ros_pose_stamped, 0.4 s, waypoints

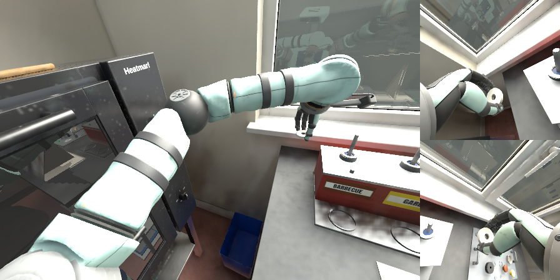R 723 -237 323, 1 0 -100, 95 -32 0, 32, tips 12 17 104, 19 60 105, 5 62 105. L 659 120 223, 0 -1 -100, -84 -54 0, 32, tips 12 -14 105, 20 -58 105, 6 -59 105. Base. Head 38 23. Camera 179 57 499, 62 57 -54, 61 -78 -13
right_pose: {position: {x: 0.7233, y: -0.2369, z: 0.3235}, orientation: {x: -0.812, y: -0.583, z: -0.004, w: 0.000}}
right_gripper: {position: 0.0318}
right_thumb: {thumb_x: 0.0120, thumb_y: 0.0165, thumb_z: 0.1043}
right_index: {index_x: 0.0194, index_y: 0.0601, index_z: 0.1051}
right_middle: {middle_x: 0.0051, middle_y: 0.0617, middle_z: 0.1051}
left_pose: {position: {x: 0.6588, y: 0.1197, z: 0.2229}, orientation: {x: 0.877, y: -0.480, z: 0.004, w: 0.003}}
left_gripper: {position: 0.0317}
left_thumb: {thumb_x: 0.0124, thumb_y: -0.0145, thumb_z: 0.1046}
left_index: {index_x: 0.0201, index_y: -0.0582, index_z: 0.1050}
left_middle: {middle_x: 0.0055, middle_y: -0.0593, middle_z: 0.1052}
base: {forward: 0.0000, left: 0.0000, turn_left: 0.000}
head: {pan: 0.670, tilt: 0.407}

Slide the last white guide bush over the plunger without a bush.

right_pose: {position: {x: 0.7255, y: -0.2364, z: 0.3215}, orientation: {x: -0.812, y: -0.583, z: -0.003, w: 0.000}}
right_gripper: {position: 0.0171}
right_thumb: {thumb_x: 0.0130, thumb_y: 0.0334, thumb_z: 0.1004}
right_index: {index_x: 0.0184, index_y: 0.0520, index_z: 0.1032}
right_middle: {middle_x: 0.0055, middle_y: 0.0540, middle_z: 0.1030}
left_pose: {position: {x: 0.6610, y: 0.1201, z: 0.2211}, orientation: {x: 0.877, y: -0.480, z: 0.003, w: 0.003}}
left_gripper: {position: 0.0168}
left_thumb: {thumb_x: 0.0136, thumb_y: -0.0314, thumb_z: 0.1015}
left_index: {index_x: 0.0198, index_y: -0.0505, index_z: 0.1032}
left_middle: {middle_x: 0.0053, middle_y: -0.0520, middle_z: 0.1029}
base: {forward: -0.0004, left: 0.0000, turn_left: 0.000}
head: {pan: 0.669, tilt: 0.407}
